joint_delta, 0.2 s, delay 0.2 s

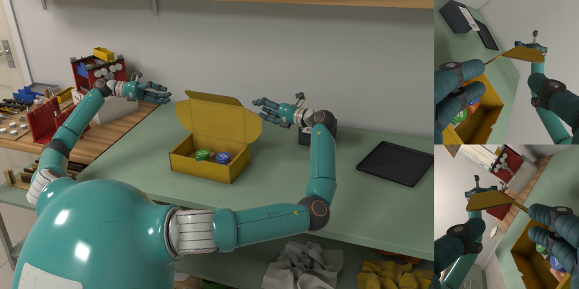R joints 85 64 -16 75 -45 65 -91, 650 -179 239, 26 96 -7, 56 -21 -80, 39, tips 0 -28 145, 12 28 146, -12 28 147. L joints 85 63 -12 73 -47 68 -90, 650 190 240, 26 -96 -7, -57 -21 80, 39, tips 0 28 146, 12 -28 146, -12 -28 147. Torso joints 327. Base. Camera -698 -751 942, 76 42 -49, 45 -89 -7

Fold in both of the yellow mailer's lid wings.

R548490495433455586344501t500500500i500501500m500500500 L548493493435457583341501t500500500i500500500m500500500 B500500500
